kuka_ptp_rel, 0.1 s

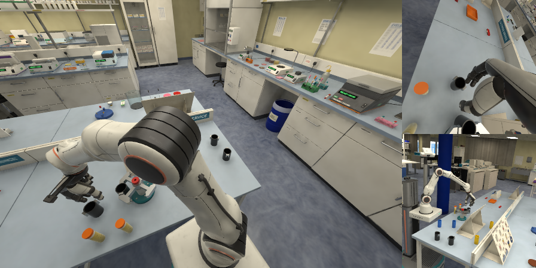R joints -41 17 104 -1 41 -31, 472 414 142, -13 -17 -98, 57 80 -21, 57, tips 21 28 177, 33 106 178, 9 106 177, -14 57 88, -31 57 79. Torso joints 537. Base. Camera 13 117 759, 63 -37 -68, -50 -86 0

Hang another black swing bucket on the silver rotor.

PTP_REL {A1 -1.19, A2 1.74, A3 -1.75, A4 -2.14, A5 0.15, A6 4.28}
GRIP(56.5)
